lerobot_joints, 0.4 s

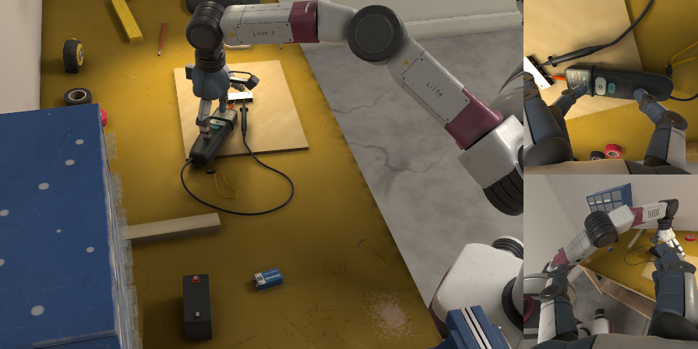R joints 166 58 72 122 -10 -32 59, 453 -32 362, 11 97 -23, 97 -15 -18, 126, tips 0 -75 145, 23 74 147, 0 74 147, -23 74 147. L joints 142 -10 -35 51 41 -79 -97, 758 267 61, 4 -9 -100, -24 97 -10, 70, tips 0 45 144, 23 -103 129, 0 -43 147, -23 -103 129. Torso joints 99. Camera 16 1252 982, 40 -64 -66, -84 -54 1
{"right_j1.pos": 166.1, "right_j2.pos": 58.4, "right_j3.pos": 72.3, "right_j4.pos": 121.8, "right_j5.pos": -9.6, "right_j6.pos": -32.1, "right_j7.pos": 58.9, "right_grip.pos": 100, "right_thumb_x.pos": 0.0, "right_thumb_y.pos": -75.3, "right_thumb_z.pos": 145.1, "right_index_x.pos": 23.0, "right_index_y.pos": 73.6, "right_index_z.pos": 146.7, "right_middle_x.pos": 0.0, "right_middle_y.pos": 73.6, "right_middle_z.pos": 146.7, "right_ring_x.pos": -23.0, "right_ring_y.pos": 73.6, "right_ring_z.pos": 146.7, "left_j1.pos": 142.0, "left_j2.pos": -10.1, "left_j3.pos": -35.4, "left_j4.pos": 51.1, "left_j5.pos": 41.3, "left_j6.pos": -79.0, "left_j7.pos": -96.8, "left_grip.pos": 56, "left_thumb_x.pos": 0.0, "left_thumb_y.pos": 44.5, "left_thumb_z.pos": 144.0, "left_index_x.pos": 23.0, "left_index_y.pos": -102.5, "left_index_z.pos": 129.2, "left_middle_x.pos": 0.0, "left_middle_y.pos": -43.4, "left_middle_z.pos": 146.7, "left_ring_x.pos": -23.0, "left_ring_y.pos": -102.5, "left_ring_z.pos": 129.0, "t1.pos": 99.2}

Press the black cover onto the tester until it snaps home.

{"right_j1.pos": 166.5, "right_j2.pos": 57.8, "right_j3.pos": 72.5, "right_j4.pos": 121.2, "right_j5.pos": -9.6, "right_j6.pos": -32.3, "right_j7.pos": 59.2, "right_grip.pos": 100, "right_thumb_x.pos": 0.0, "right_thumb_y.pos": -75.3, "right_thumb_z.pos": 145.1, "right_index_x.pos": 23.0, "right_index_y.pos": 73.6, "right_index_z.pos": 146.8, "right_middle_x.pos": 0.0, "right_middle_y.pos": 73.6, "right_middle_z.pos": 146.8, "right_ring_x.pos": -23.0, "right_ring_y.pos": 73.6, "right_ring_z.pos": 146.8, "left_j1.pos": 140.6, "left_j2.pos": -9.9, "left_j3.pos": -35.8, "left_j4.pos": 51.8, "left_j5.pos": 43.7, "left_j6.pos": -77.8, "left_j7.pos": -98.3, "left_grip.pos": 57, "left_thumb_x.pos": 0.0, "left_thumb_y.pos": 45.8, "left_thumb_z.pos": 145.0, "left_index_x.pos": 23.0, "left_index_y.pos": -102.8, "left_index_z.pos": 129.6, "left_middle_x.pos": 0.0, "left_middle_y.pos": -43.5, "left_middle_z.pos": 146.8, "left_ring_x.pos": -23.0, "left_ring_y.pos": -101.6, "left_ring_z.pos": 129.7, "t1.pos": 96.4}
